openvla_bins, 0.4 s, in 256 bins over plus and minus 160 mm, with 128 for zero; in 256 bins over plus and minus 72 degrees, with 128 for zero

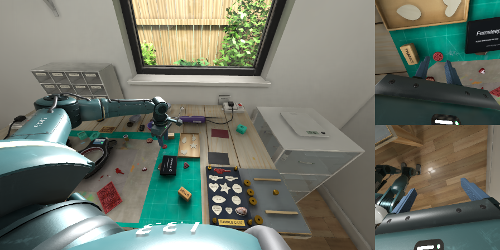R 518 312 147, -1 78 63, 99 11 -12, 110. L -122 82 688, -2 77 63, -36 59 -72, 38. Base. Head 28 40. Camera 547, 0 -77 -64

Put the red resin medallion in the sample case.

128 128 128 128 128 128 255 128 144 139 128 129 129 88 128 128 128 128 128
